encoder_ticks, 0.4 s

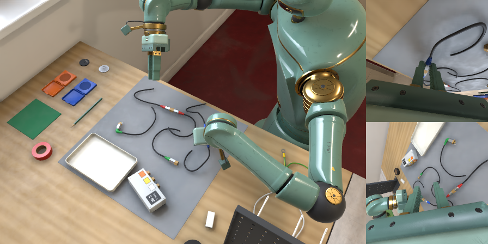R joints 117 4 -65 65 -108 90 16, 647 120 181, 7 67 -74, 37 -71 -61, 29. L joints 96 79 -63 124 -98 91 109, 487 265 40, 6 -47 -88, 100 5 4, 13. Torso joints 81. Camera 594 825 885, -3 -60 -80, -100 5 0
3383,2090,1311,2792,814,3068,2226,29,3136,2943,1330,3462,935,3089,3293,13,81

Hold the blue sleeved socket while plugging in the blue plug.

3390,2086,1306,2785,813,3074,2223,29,3106,2946,1315,3464,920,3068,3312,0,81
